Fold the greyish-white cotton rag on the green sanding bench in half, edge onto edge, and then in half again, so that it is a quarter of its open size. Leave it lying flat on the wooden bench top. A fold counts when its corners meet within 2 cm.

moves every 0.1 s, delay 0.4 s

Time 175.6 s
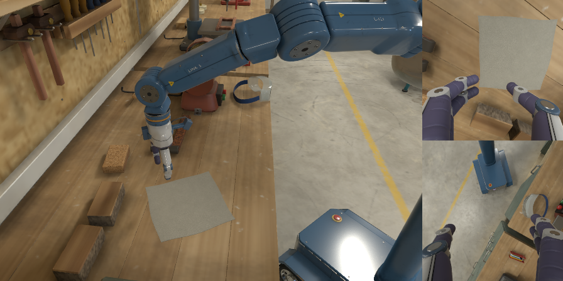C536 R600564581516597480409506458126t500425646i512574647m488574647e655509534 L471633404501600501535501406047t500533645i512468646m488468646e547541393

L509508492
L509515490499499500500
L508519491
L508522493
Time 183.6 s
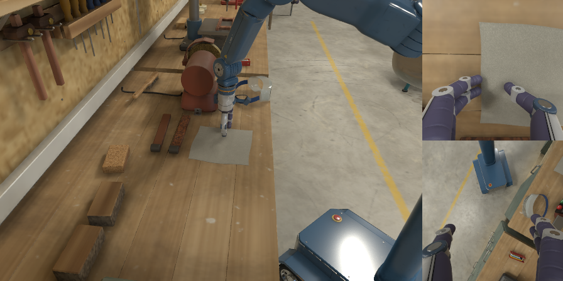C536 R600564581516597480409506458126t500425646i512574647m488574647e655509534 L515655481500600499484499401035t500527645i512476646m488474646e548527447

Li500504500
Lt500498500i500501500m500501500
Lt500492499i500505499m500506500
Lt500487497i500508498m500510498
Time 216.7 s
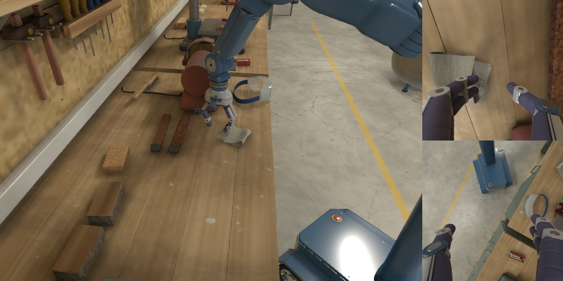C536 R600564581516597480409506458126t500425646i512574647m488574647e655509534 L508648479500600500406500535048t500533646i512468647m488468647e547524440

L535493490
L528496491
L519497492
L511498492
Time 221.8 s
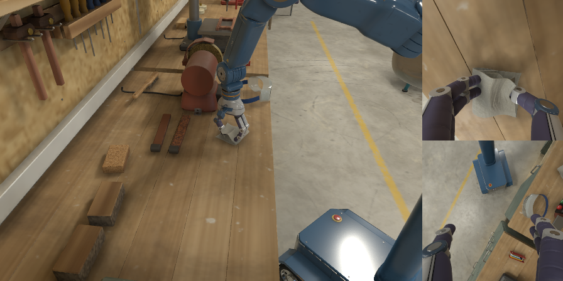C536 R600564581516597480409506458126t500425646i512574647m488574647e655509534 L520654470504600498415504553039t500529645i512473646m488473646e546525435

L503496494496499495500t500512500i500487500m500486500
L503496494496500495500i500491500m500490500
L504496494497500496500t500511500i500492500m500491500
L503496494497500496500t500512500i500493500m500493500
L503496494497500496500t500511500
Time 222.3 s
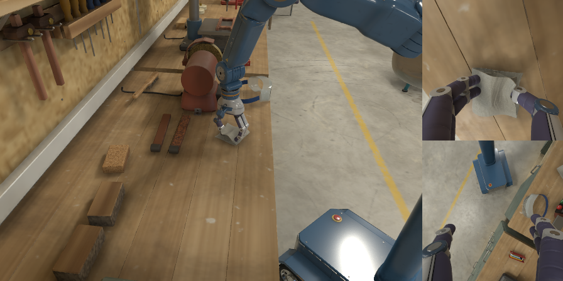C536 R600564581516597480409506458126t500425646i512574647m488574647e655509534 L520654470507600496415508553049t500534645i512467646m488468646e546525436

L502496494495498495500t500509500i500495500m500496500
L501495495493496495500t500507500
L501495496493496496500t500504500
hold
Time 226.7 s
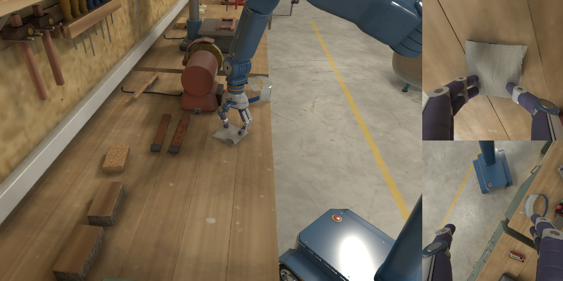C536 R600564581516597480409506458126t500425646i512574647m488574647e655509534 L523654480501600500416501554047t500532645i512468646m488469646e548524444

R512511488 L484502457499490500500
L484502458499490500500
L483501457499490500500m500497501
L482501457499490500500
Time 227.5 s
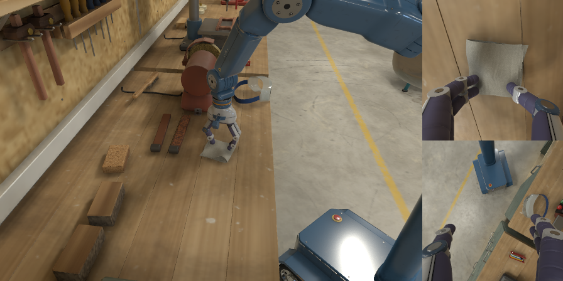C536 R601564581516597480409506458126t500425646i512574647m488574647e655509534 L509654454502600500405502531047t500533645i512468646m488468646e544531411

L480501461499491500500t500502501i500500501
L480501461499491500500i500501501m500500501
L483500466499492501500t500503501
L485500470500493501500i500502500m500501500
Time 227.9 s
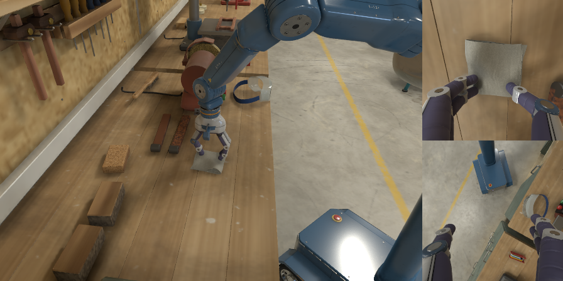C536 R601564581516597480409506458126t500425646i512574647m488574647e655509534 L500654441502600500401502517048t500532645i512467647m488467647e545536401

L490501477500494501500
L494499482i500503500
L499493488499498501500t500504500i500503500m500501500
L503485491
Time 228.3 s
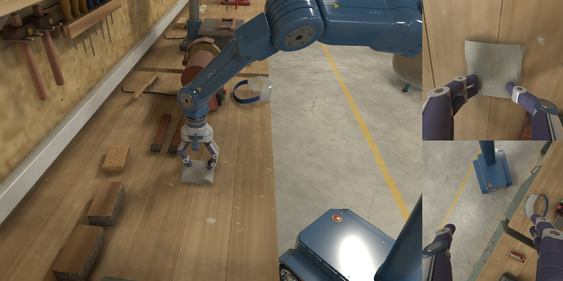C536 R601564581516597480409506458126t500425646i512574647m488574647e655509534 L491654428503600500400503505048t500532646i512466647m488467647e545539400

L505476495m500501500
L509469497t500499500
L513464501t500498500i500499500
L515462505499500499500
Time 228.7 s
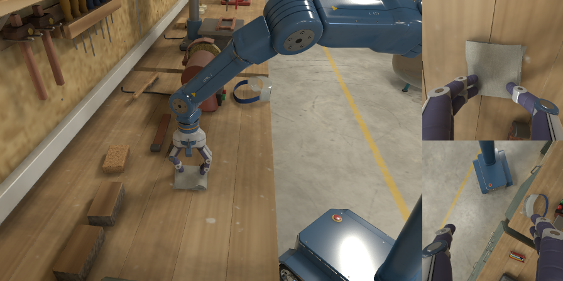C536 R600564581516597480409506458126t500425646i512574647m488574647e655509534 L487653424502600500400502500049t500534646i512468647m488468647e546540398

L515463508
L516465509t500499500
L517471507
L516476504
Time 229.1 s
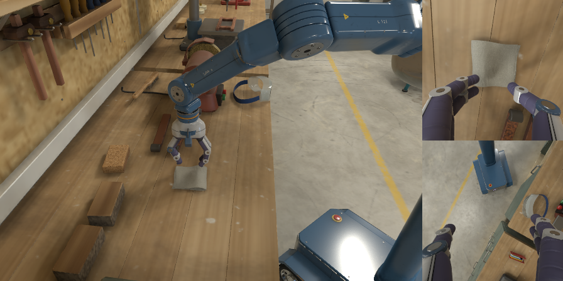C536 R600564580516597480409506458126t500425646i512574647m488574647e655509534 L488641427502600499400502500048t500534646i512469647m488468647e550541388

L515482499
L512487495
L510492492
hold
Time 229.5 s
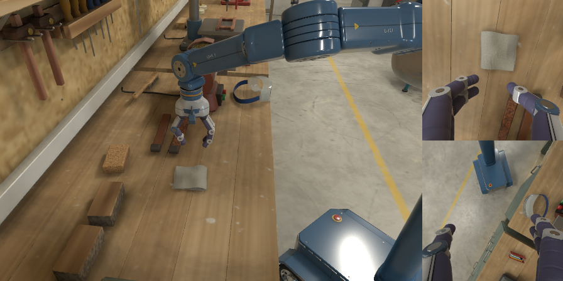C536 R600564581516597480409507458126t500425646i512574647m488574647e655509534 L491631434502600499400502500048t500533646i512468647m488468647e551540385

hold
hold
hold
hold
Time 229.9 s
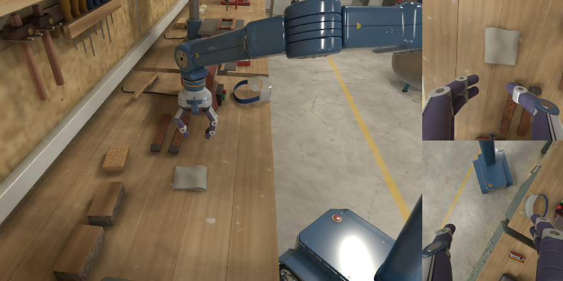C536 R600564581516597480409506458126t500425646i512574647m488574647e655509534 L492628436502600499400502500048t500533646i512468647m488468647e551539385

L510494489
L511494489
hold
hold
hold
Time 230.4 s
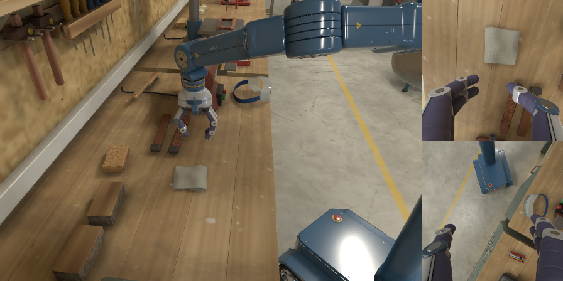C536 R600564581516597480409506458126t500425646i512574647m488574647e655509534 L492628436503600499400503500048t500533646i512468647m488468647e551540384

hold
hold
hold
hold
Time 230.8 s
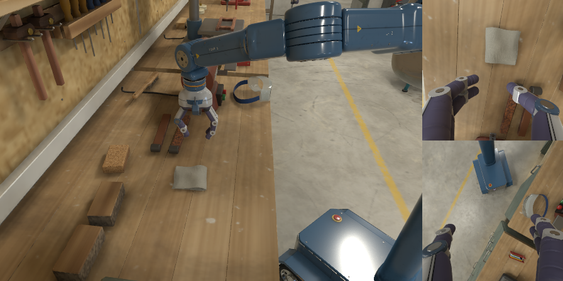C536 R600564581516597480409506458126t500425646i512574647m488574647e655509534 L492628436503600499400503500048t500533646i512468647m488468647e551541384

hold
hold
hold
hold
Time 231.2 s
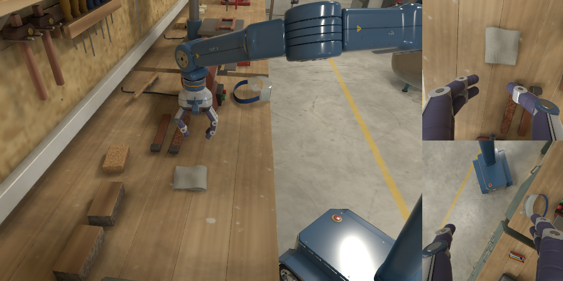C536 R600564581516597480409506458126t500425646i512574647m488574647e655509534 L492628436503600499400503500048t500533646i512468647m488468647e551541384

hold
hold
hold
hold
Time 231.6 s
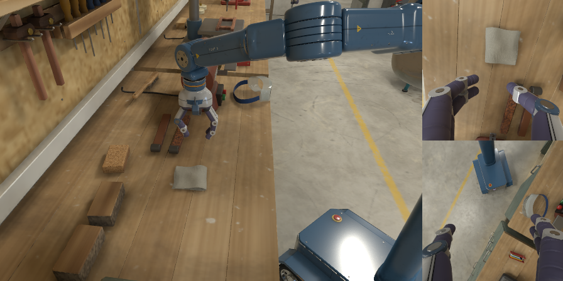C536 R600564581516597480409506458126t500425646i512574647m488574647e655509534 L492628436503600499400503500048t500533646i512468647m488468647e551541384

done
